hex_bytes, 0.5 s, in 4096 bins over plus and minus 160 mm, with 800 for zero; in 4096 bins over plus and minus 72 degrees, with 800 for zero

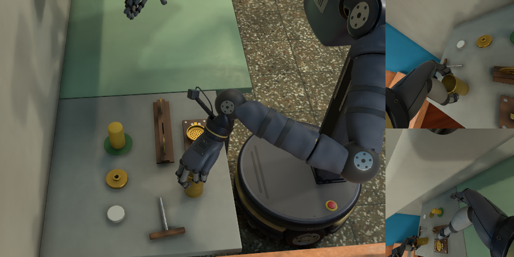R -128 804 1088, 3 29 -96, -92 38 8, 96, tips 15 -12 123, 21 106 124, 4 106 125, -13 107 122, -28 104 102. L 15 976 626, 0 100 0, 68 0 73, 48, tips 15 -13 124, 24 -76 126, 6 -76 126, -10 -40 66, -21 -39 60. Camera 1057, 1 78 62, 100 -1 0

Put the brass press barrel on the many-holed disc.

8008008008008008000008008008008008008008008008008008008008008008008007FE7ED800800800B1D80A6C47CE7F38757E180388F7D48018027C88127F67C9
